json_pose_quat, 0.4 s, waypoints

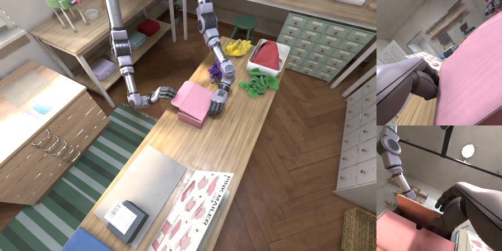R 475 -128 904, 57 81 -11, 6 9 99, 23, tips 15 28 125, 22 66 125, 5 66 125, -13 67 122, -32 67 109. L 649 24 851, 32 -43 -85, -51 68 -53, 0, tips 15 -41 124, 21 -51 126, 5 -50 125, -11 -51 121, -29 -52 110. Base. Camera 1094 -328 1669, -45 20 -87, 45 90 -2
{"right": {"position": [0.475, -0.128, 0.904], "rotation": [0.201, 0.226, 0.710, 0.636], "gripper": 0.023, "thumb": [0.015, 0.028, 0.125], "index": [0.022, 0.066, 0.125], "middle": [0.005, 0.066, 0.125], "ring": [-0.013, 0.067, 0.122], "little": [-0.032, 0.067, 0.109]}, "left": {"position": [0.649, 0.024, 0.851], "rotation": [0.087, -0.305, 0.911, -0.263], "gripper": 0.000, "thumb": [0.015, -0.041, 0.124], "index": [0.021, -0.051, 0.126], "middle": [0.005, -0.050, 0.125], "ring": [-0.011, -0.051, 0.121], "little": [-0.029, -0.052, 0.110]}, "base": [0.000, 0.000, 0.000]}

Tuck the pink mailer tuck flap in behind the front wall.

{"right": {"position": [0.477, -0.126, 0.904], "rotation": [0.201, 0.226, 0.708, 0.638], "gripper": 0.024, "thumb": [0.015, 0.027, 0.125], "index": [0.022, 0.067, 0.126], "middle": [0.005, 0.066, 0.124]}, "left": {"position": [0.648, 0.024, 0.851], "thumb": [0.015, -0.045, 0.123], "index": [0.021, -0.048, 0.125], "middle": [0.005, -0.048, 0.125]}}
